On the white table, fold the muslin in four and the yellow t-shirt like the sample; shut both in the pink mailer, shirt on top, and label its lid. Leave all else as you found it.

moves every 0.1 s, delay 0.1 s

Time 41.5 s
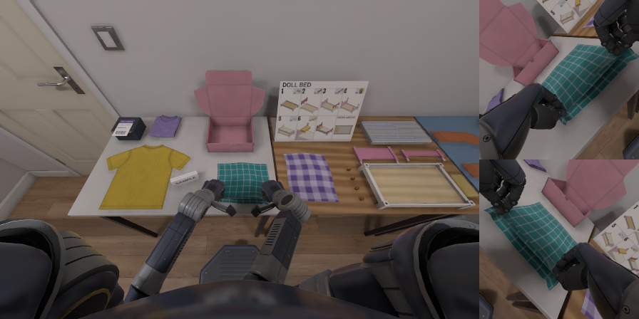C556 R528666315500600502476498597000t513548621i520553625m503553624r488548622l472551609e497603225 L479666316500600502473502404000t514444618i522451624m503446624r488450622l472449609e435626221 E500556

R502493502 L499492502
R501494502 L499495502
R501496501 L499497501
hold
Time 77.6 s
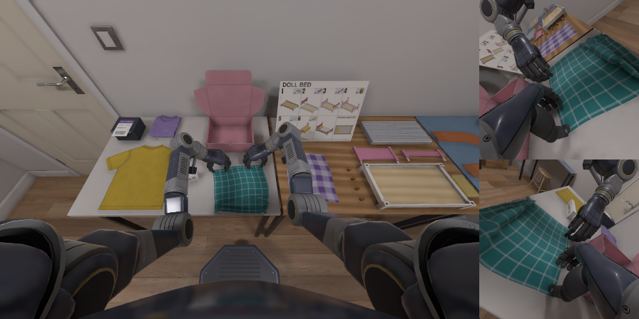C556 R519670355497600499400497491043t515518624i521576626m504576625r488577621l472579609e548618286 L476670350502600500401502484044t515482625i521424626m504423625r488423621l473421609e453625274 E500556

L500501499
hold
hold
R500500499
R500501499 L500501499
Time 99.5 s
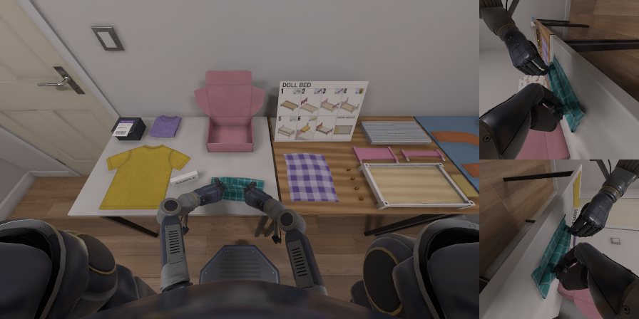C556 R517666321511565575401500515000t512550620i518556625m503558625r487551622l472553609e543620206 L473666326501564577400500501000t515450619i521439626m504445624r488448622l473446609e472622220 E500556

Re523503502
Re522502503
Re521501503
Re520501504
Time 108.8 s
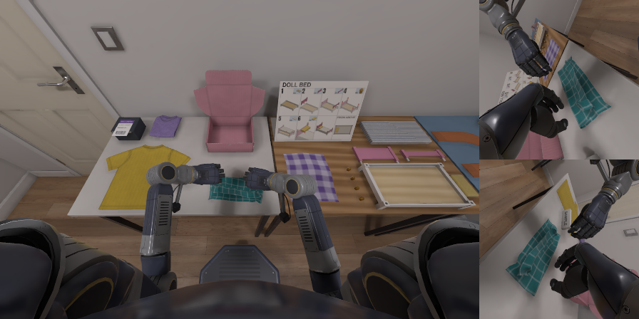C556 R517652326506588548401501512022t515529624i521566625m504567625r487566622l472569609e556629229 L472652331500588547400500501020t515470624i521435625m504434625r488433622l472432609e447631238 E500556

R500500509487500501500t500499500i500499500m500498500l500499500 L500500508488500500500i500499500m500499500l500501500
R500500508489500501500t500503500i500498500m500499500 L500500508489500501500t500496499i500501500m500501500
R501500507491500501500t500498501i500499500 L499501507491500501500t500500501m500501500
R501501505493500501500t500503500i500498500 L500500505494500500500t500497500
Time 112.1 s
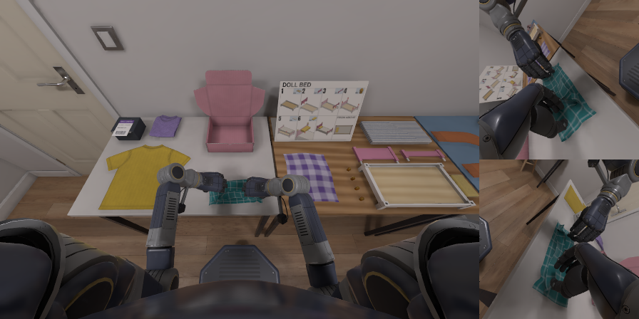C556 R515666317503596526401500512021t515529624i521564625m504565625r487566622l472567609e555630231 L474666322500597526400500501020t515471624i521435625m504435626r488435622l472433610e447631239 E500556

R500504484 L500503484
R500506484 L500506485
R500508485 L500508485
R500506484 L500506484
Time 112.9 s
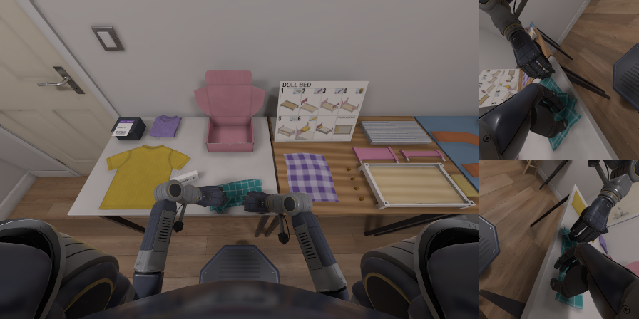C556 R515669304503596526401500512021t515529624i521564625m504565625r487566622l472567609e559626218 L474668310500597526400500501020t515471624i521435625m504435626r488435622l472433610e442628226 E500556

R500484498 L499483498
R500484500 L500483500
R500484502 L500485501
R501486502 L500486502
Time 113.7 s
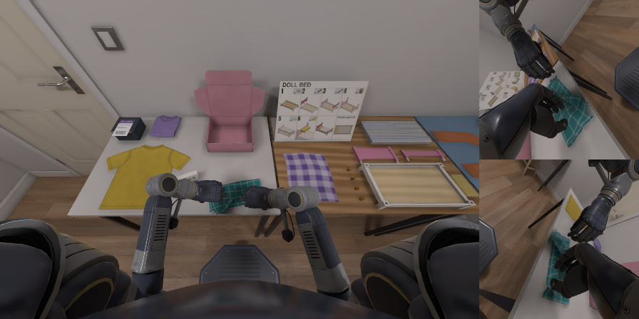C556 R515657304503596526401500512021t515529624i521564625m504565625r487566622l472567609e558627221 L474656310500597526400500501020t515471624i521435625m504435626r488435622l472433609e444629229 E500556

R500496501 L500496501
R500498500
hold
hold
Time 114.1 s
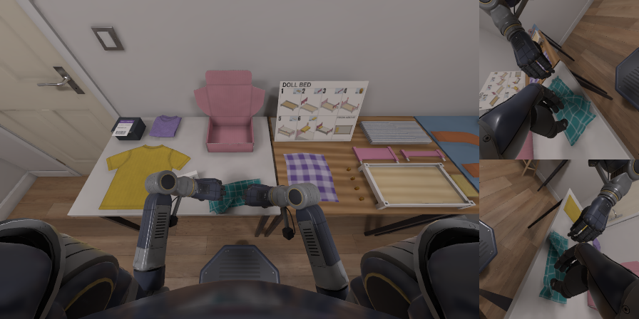C556 R515655305503596526401500512021t515529624i521564625m504565625r487566622l472567609e558628222 L474655311500597526400500501020t515471624i521435625m504435626r488435622l472433609e444630231 E500556

R500498502 L497498499500499500500t500501500
R501496507499500501500 L493496500499497499500t500502500i500498500m500498500r500498500l501498500
R502494513497500501500 L487493500497493499500
R502493517497500500500 L482491501496491500500t500503500i500497500m500497500r500497500l500497500
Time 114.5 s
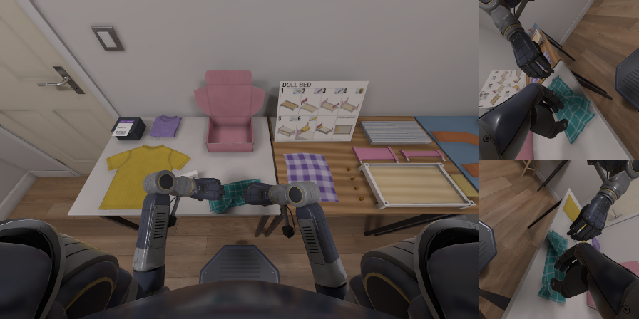C556 R515654307503597526401500512021t515529624i521564625m504565625r487566622l472567609e557628225 L472654311500597525400500499022t515471624i521435626m504435626r488434622l472432609e444630231 E500556

R502493520497500500500 L480490501495491500500
R503494521496500501500 L479490501495490499500t500503500i500498500m500498500r500498500l500498500
R503496521496500501500 L479489501496490499500l500498500
R503497521497501500500 L480489501496490500500i500499500r500499500
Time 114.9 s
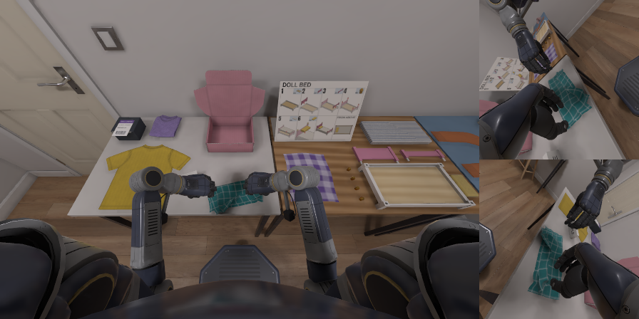C556 R517651315502598520401500512021t515529624i521564625m504565625r487566622l472567609e554631237 L464650311498598518401501485028t515474624i521432626m504432626r488431622l472429609e447630234 E500556

R502498521497501500500 L479489501495490499500
R502499521497500500500 L479490502494489498500
R502500522497500500500 L479490503494489498500
R502500522497500501500 L479490504495490499500
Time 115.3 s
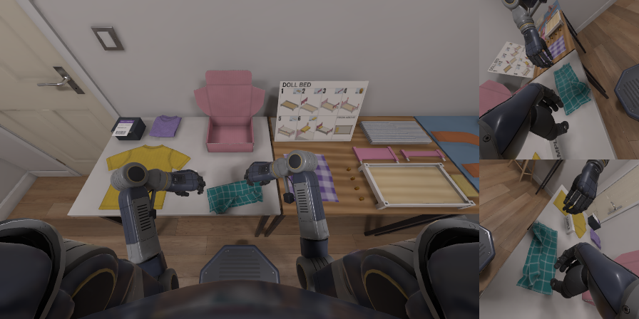C556 R518651325502599515401500512021t515529624i521564625m504565625r487566622l472567609e551631249 L455645312498599511405501469030t515476624i521431626m504431626r488430622l472428609e449631239 E500556

R502501521497500501500 L480489504495490499500
R502502519497500500500 L482490504495491498500
R502502515498500500500 L486492503496493499500
R501501510499500500500 L491495501498495499500e495500509
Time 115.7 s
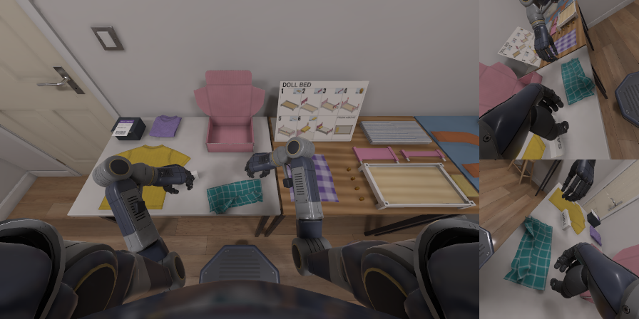C556 R518652334501600510401500512021t515529624i521564625m504565625r487566622l472567609e549629260 L446641314500600503411501455030t515476624i521431626m504431626r488430622l472428609e450631248 E500556

R501500504 L495497500e494500502
L498499499500499500500
hold
hold
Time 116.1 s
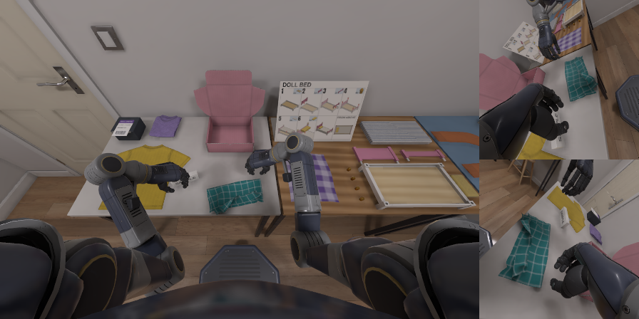C556 R519652337501600509401500512021t515529624i521564625m504565625r487566622l472567609e549629263 L443640314501600501413501451030t515476624i521431626m504431626r488430622l472428609e449631250 E500556

R499499498t500499500i500501500 L502500500
R498499497501499500500t500497500i500503500m500502500r500502500l500503500 L503501500500501499500t500499500i500501500r500501500l500501500
R497500496502499499500 L505502500501501498500
R496500494502499498500t500496500i500504500m500505500r500505500l500505500 L507504501502501496500m500501500r500502500l500502500
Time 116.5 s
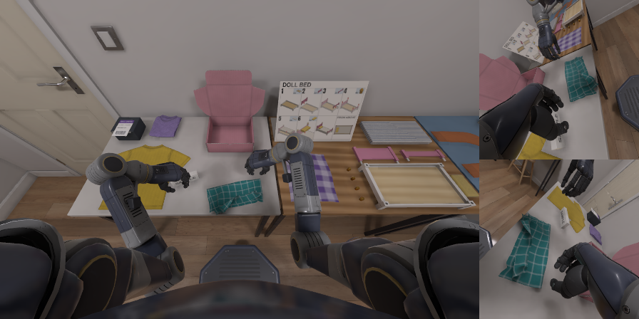C556 R518652336501600509401500512023t515528624i521566625m504565625r487566622l472568609e549629262 L444640315501600501413501452029t515476624i521431626m504431626r488431622l472428609e449631250 E500556

R495499492503498498500t500496500i500504500 L510506502502502495500t501495499i500503499m500502499
R494499491504498498500t500496500i500504500m500504500r500504500l500504500 L511507503503503494500t500497500i500502500m500503500r500502500l500502500
R493500491504498497500t500494500i500505500m500505500r500505500l500505500 L512507503503503494500t501495499i500503499m500502499
R493499491505497497500t500496500 L512508503503503494500t500499500i500502500m500502500r500502500l500503500
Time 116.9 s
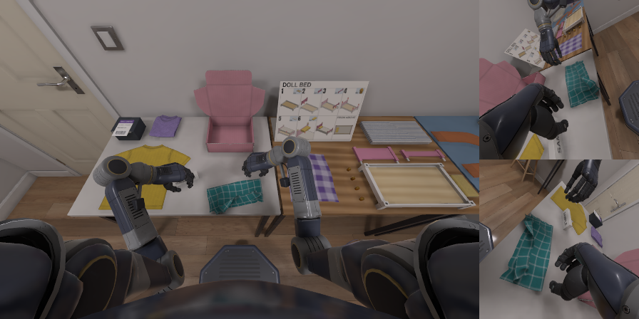C556 R516652334504599514400503509032t515523624i521570625m504570625r487571622l472573609e549630259 L448642316508600504411509454024t515472624i521434625m504433625r488433622l472430610e449631247 E500556

R493499491505497497500t500493500i500507500m500507500r500507500l500506500 L512509503503503494500t500495499i500502500
R493500491504498497500t500496500i500504500m500504500r500504500l500503500 L511510502503503493500t500500501m500502501r500502500l500503500
R493500491504498497500t500493500i500507500m500507500r500507500l501506500 L511510502503503493500t500497500i500501500m500501500
R493500491504497497500t500497500i500503500m500503500r500503500l501503500 L510510502503502494500t501489497i500506499m500504499r500503500l500502500
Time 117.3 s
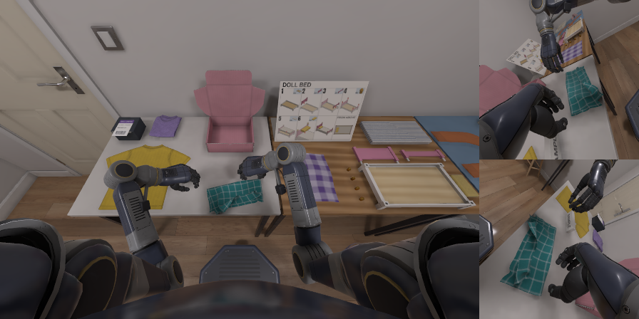C556 R513652331508598521400507506046t515517624i521577625m504577625r487578622l472579610e550630255 L454647318518598507411519459018t515469624i521436625m504435625r488435622l472433610e449631244 E500556

R493500491504497497500t500492500i500508500m500507500r500508500l501506500 L510510502503502494500t500499500i500501500m500501500r500502500
R493500491505498497500t500497500i500503500m500503500r500503500l500503500 L510510501504503493500t500494498i500503499m500503499r500503500l501502500
R493500491505498497500t500491500i500508500m500508500r500508500l500508499 L510511501504503493500t499504501i500499500m500500501
R493499491505497497500t501497500i500502500m500503500r500502500l500503500 L509511501503503494500t500495498i500503499m500502499r500502500l500502500
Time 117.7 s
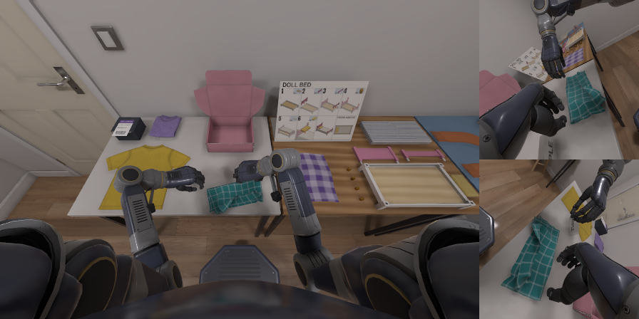C556 R510652327512595527401511503059t514510624i521584625m504584625r487585622l473586610e551631251 L458651319528595510412530464011t516464623i521439625m504438625r488438622l472435610e449631242 E500556

R493500492505497497500t501492500i500508500m500508500r500508500l500507498 L509511501503503494500t500505501i500497501m500499500
R492501491505497498500t500497500i500503500m500503500r500503500l500502499 L508511501503502494500t501495499i500502500m500502499r500502500l500502500
R492502490505497498500t500492500i500508500m500508500r500508500l500506497 L508512501502502496500t500504502i500499501m500502501
R491502490505497498500t500496500i500503500m500503500r500503500l500503499 L509512501501501498500t499501502i500503501m500504501r500502500l500502500
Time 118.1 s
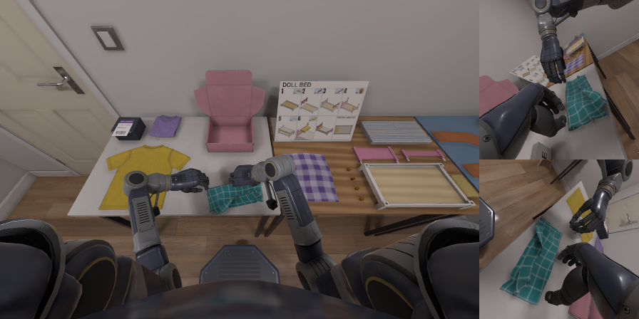C556 R507652324514593535401515500073t515503624i521591625m504591625r487592622l473593608e552631246 L463656320537592513414540469010t516464623i521439625m504439625r488440622l472438610e450631240 E500556

R491502491505497498500t500492500i500507500m500507500r500507500l500507497 L510512500t499503501i500499500m500499500
R492503491505497497500t500496500i500503500m500504500r501504500l500503499 L509513500t501490497i500506498m500502499r500501500l500502500
R493504492505497498500t500494500i500504501m500507500r501507500l500505498 L507513500t500498500i500502500m500501500r500501500
R494504492505497498500i500504500r500504500 L506513500t501491497i500506499m500504499
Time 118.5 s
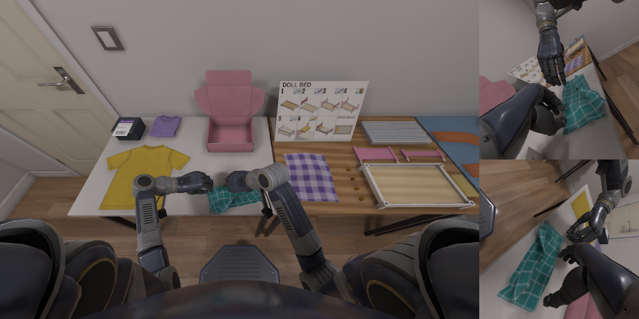C556 R503653321516589542402519496088t515495624i521598625m504598625r487598622l473598606e554631242 L466662321539591514414542470007t515463623i521441625m504441625r488442622l472440610e449631239 E500556

R495504493505497498500t500494499i500506499m500506500r500506500l499505497 L504514500t502485494i499509497m500506498
R497505495505497498500t500497499 L502513499t500501500i499500500m500501500
R498505498504498498500t500497499i500503499m500504500r500504500l499504498 L501511499t500503501i500499500
R499504499502499499500m500502500 L501509499t500507503i501498501
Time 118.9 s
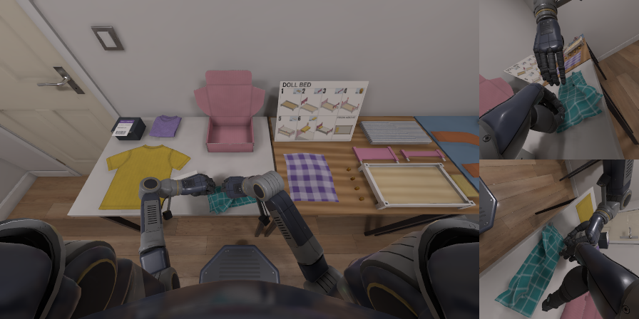C556 R501655319517585550403523494096t515489623i521604625m504604625r488605622l472601604e556631238 L468668321539591514414542470000t516455621i520445624m504446624r488442622l472441610e449631238 E500556

R500503499 L500507499t500500501i500501500m500500501
R501503499 L500504499t501493498i500504499m500502499
Lt499503501i500499500m500499500
Lt499506502i500498501
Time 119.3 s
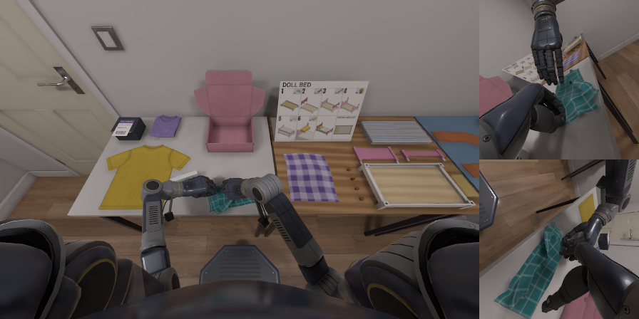C556 R501657319517584551403524493096t515488623i521605624m504606625r488607622l472604602e556631238 L468671321539591514414542470000t516458623i521445624m504444625r488442622l472441610e449631238 E500556

Li500498501
Lt499506502
Lt499507501
R500500499 Lt499507502
R500501499 Lt500508502
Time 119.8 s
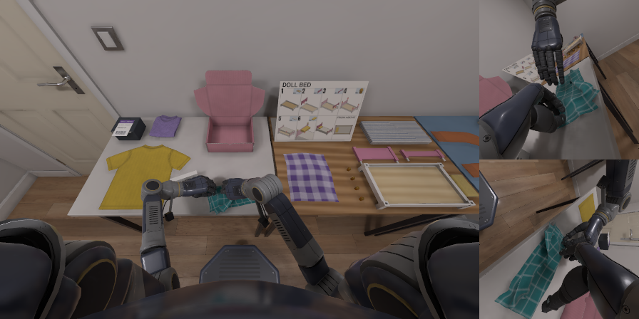C556 R501657319517584551403524493096t515488623i521605624m504606625r488607622l472604602e556631238 L468671321539591514414542470002t515460623i521443625m504443625r488442622l472441610e449631238 E500556

R500503499
R500506499 Lt500509502
R500508499
R500510499 Lt499509502
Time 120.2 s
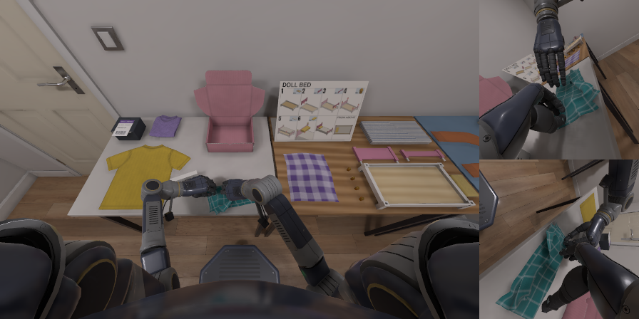C556 R501659319517584551403524493096t515488623i521605624m504606625r488607622l472604602e556631237 L468671321539591514414542470003t515461624i521443625m504443625r488442622l472441610e449631239 E500556

R500512498500499500500 Lt499509502
R501512498 Lt499510502
R501511498
R502508497 Lt499510502
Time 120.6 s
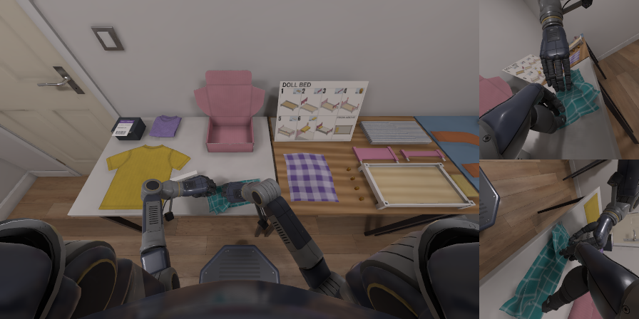C556 R501664318517584551403524492096t515488623i521605624m504606625r488607622l472604602e557630235 L468671321539591514414542470004t515462624i521443625m504443625r488442622l472441610e449631239 E500556

R504503496
R510501496 Lt499510502
R515500496
R517499497
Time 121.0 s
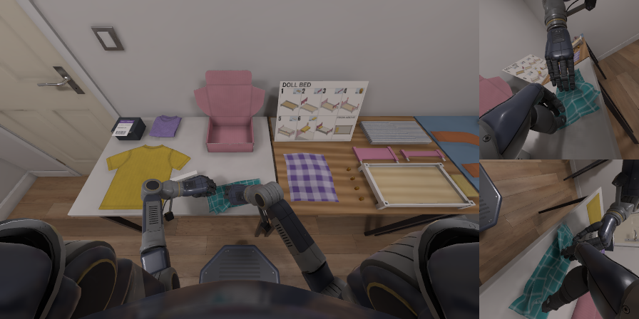C556 R504666317517584551403524492096t515488623i521605624m504606625r488607622l472604602e558630233 L468671321539591514414542470005t515462624i521443625m504443625r488442622l472441610e449631239 E500556

R517500497 Lt499511502
R516499499
R515499499500500499500
R515499500
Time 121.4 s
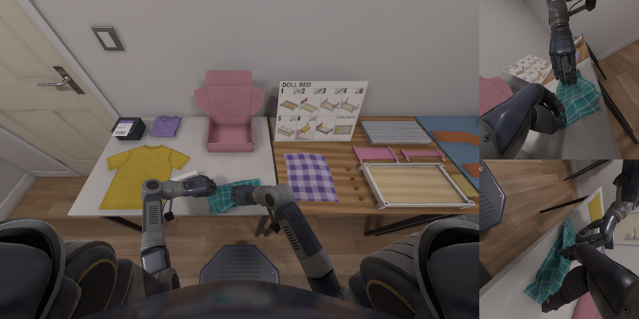C556 R511666317517584551403524492096t515488623i521605624m504606625r488607622l472604602e559629228 L468671321539591514414542470005t515463624i521443625m504443625r488442622l472441610e449631239 E500556

R515499500
R515499501
R515499501
R515499502 L499503499
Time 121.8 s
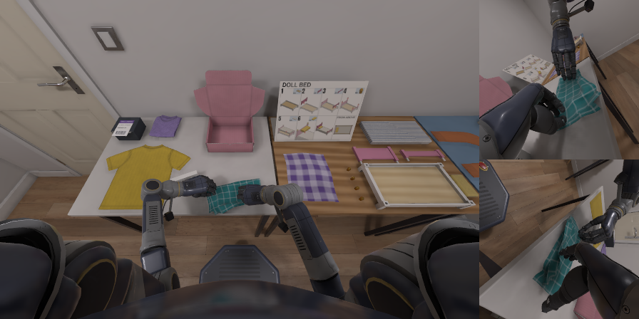C556 R518666317517584551403524492096t515488623i521605624m504606625r488607622l472604602e558628226 L468671321539591514414542470006t515463624i521443625m504443625r488442622l472441610e449631239 E500556

R514500503
R515500504
R515499503 Lt499510503
R515499503
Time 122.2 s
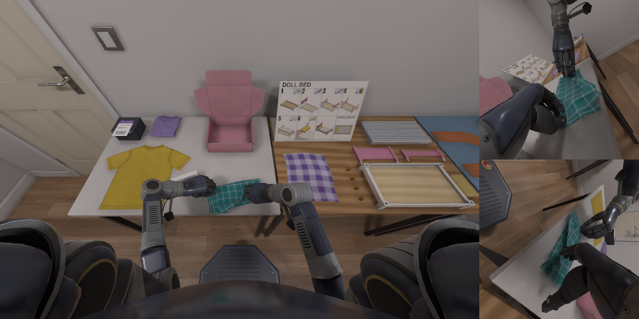C556 R524666318517584551403524492096t515488623i521605624m504606625r488607622l472604602e557628225 L468671321539591514414542470005t515463624i521443625m504443625r488442622l472441610e449631239 E500556

R515499502
R515500501 Lt499511502
R515499499
R515499498
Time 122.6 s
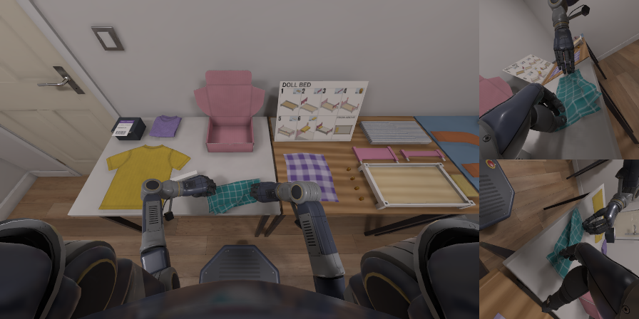C556 R531665319517584551403524492096t515488623i521605624m504606625r488607622l472604602e556628225 L468670321539591514414542470005t515463625i521443625m504443625r488442622l472441610e449631239 E500556

R515499497
R514499495
R512499492
R511499489
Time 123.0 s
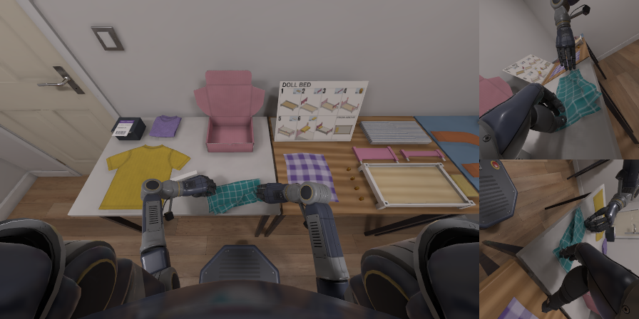C556 R537665318517584551403524492096t515488623i521605624m504606625r488607622l472604602e555628223 L468670321539591514414542470005t515463625i521443625m504443625r488442622l472441610e449631239 E500556

R509498487 Lt499512501
R506496490
R505494495
R503490498
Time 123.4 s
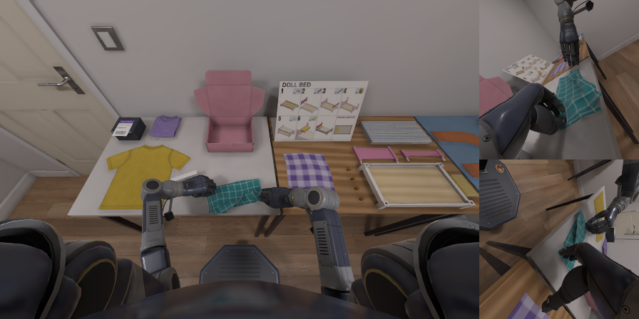C556 R541664313517584552403524492096t515488623i521605624m504606625r488607622l472604602e555626219 L468670321539591514414542470006t515464624i521443625m504443625r488442622l472441610e449631239 E500556

R502488498
R501487498 Lt499510502
R500487499
R500488500
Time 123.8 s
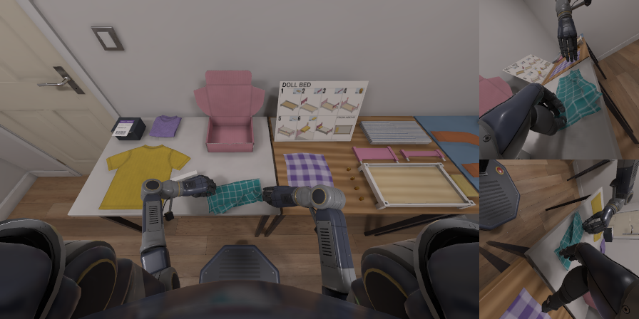C556 R542659313517584551403524492096t515488623i521605624m504606625r488607622l472604602e555626219 L468670321539591514414542470006t515464624i521443625m504443625r488442622l472441610e449631239 E500556

R500491499
R500493499 Lt499510503
R500495500
Lt499509503
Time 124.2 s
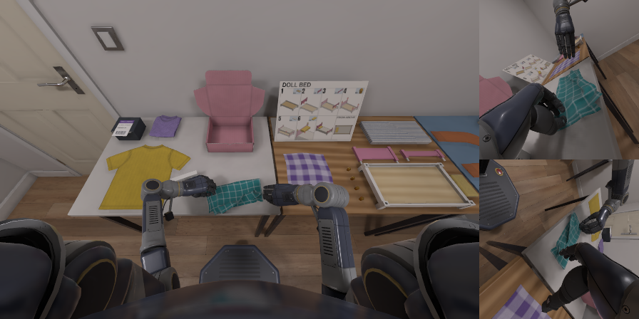C556 R542655313517584551403524492096t515488623i521605624m504606625r488607622l472604602e555627220 L468670321539591514414542470006t515464624i521443625m504443625r488442622l472441610e449631239 E500556

hold
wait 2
R499499500500500501500r500499500 Lt499510501
R498499501499500501500t500501501i500499501m500498500r500498500l500499500
R496500502498499502500
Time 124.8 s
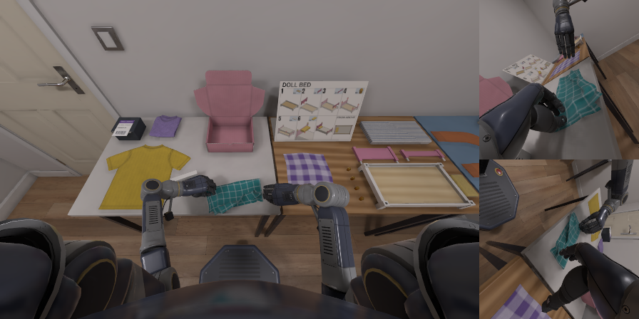C556 R542655313517584551403524492096t515488623i521605624m504606625r488607622l472604602e555627221 L468670321539591514414542470005t515463625i521443625m504443625r488442622l472441610e449631239 E500556

R494500503498499503500t500504501i500497501m500496500r500497500l500498501
R492500505497499504500t500506502i500495501
R491500506496498504500t500505501m500497500r500498500
R490500506495498505500t500504501m500499500r500496500l501498502 Lt499509502
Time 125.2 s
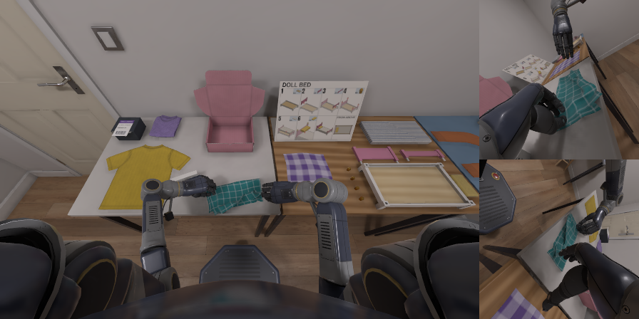C556 R539655314512587549402519490095t515492624i521602625m504603625r488603622l472602603e554628225 L468670321539591514414542470006t515464624i521443625m504443625r488442622l472441610e449631239 E500556

R490500506494498506500t500510502i500495501m500498500r500494500l501496502
R490501507495498506500t500501500i499500500m500499500l500498501
R491501507495498506500t500510501i500495501m500496500r500496500l500497502
R491501506495498505500t500496498i500500499l499499501
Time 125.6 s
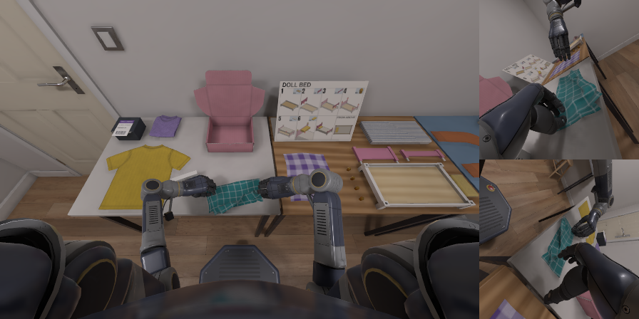C556 R535655317504591542402510486084t515500626i521597626m504601625r488598622l473597606e553630233 L468670321539591514414542470006t515463624i521443625m504443625r488442622l472441610e449631239 E500556

R491501505495498505500t500498498i500498499m500495500r500496500l500496502
R491502505495498506500t500498499i500499499m500495500l500497501
R493502505495498506500t500503500i500496500m500495500r500496500l500496502 Lt499508502
R493502504494498506500t500505500i500495500m500495500r500496500
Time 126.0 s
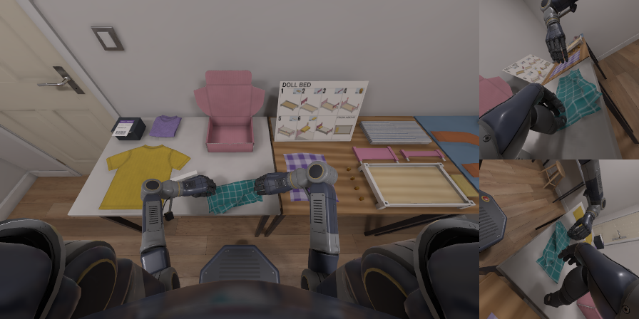C556 R530656320495594535402501483081t515499624i521594625m504595625r488594622l472593608e552631240 L468670321539591514414542470006t515463624i521443625m504443625r488442622l472441610e449631239 E500556

R493503504495498506500i500495500m500495500r500496500l500496501
R494503504495498505500t500503500i500496500m500495500r500496500
R495503504495498505500t500504500i500495500m500495500r500496500l500495500
R495504504495498506500t500504500i500495500m500495500r500496500l500497500
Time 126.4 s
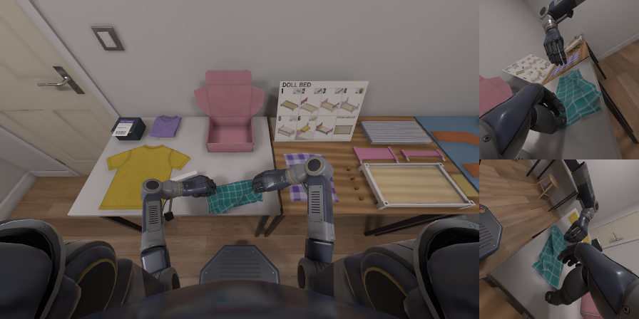C556 R527658321486595526403491480070t515504624i521589625m504589625r488589622l472589609e551631246 L468670321539591514414542470005t515463624i521443625m504443625r488442622l472441610e449631239 E500556

R495504503495498506500t500504500i500495500m500495500r500496500l500496500
R496504503495498506500t500504500i500495500m500495500r500495500
R497504502495498506500t500504500i500495500m500495500r500495500l500495500
R497504502495498505500t500504500i500496500m500495500r500495500
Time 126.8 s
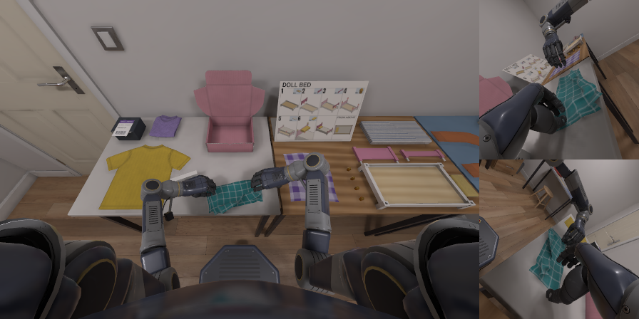C556 R525659323476595518405480478059t515509625i521582625m504583625r488584622l472584609e550631251 L468670321539591514414542470005t515463624i521443625m504443625r488442622l472441610e449631239 E500556

R497505502494498505500t500504500i500495500m500495500r500495500l500495500
R498505501494498506500t500504500i500496500m500496500r500495500
R498505501495498506500t500504500i500496500m500497500l500497500
R498506500497499504500t500504500m500498500
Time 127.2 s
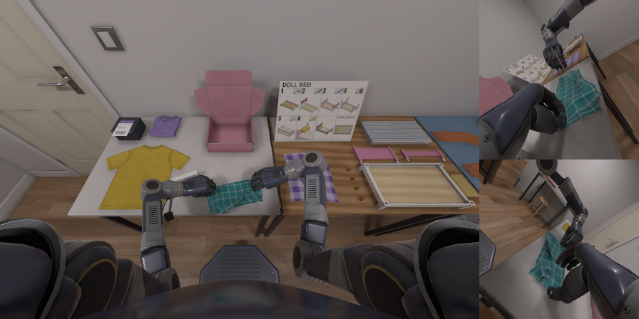C556 R523662323468594509407470477048t515514625i521576625m504576625r488577622l472578609e549630256 L468670321539591514414542470005t515463624i521443625m504443625r488442622l472441610e449631239 E500556

R499507500498500502500t500501500
R499509500t500508499i500496499m500497499
R499510500t500503500i501500500m499500500
R499509499t500504500i500498500m500499500
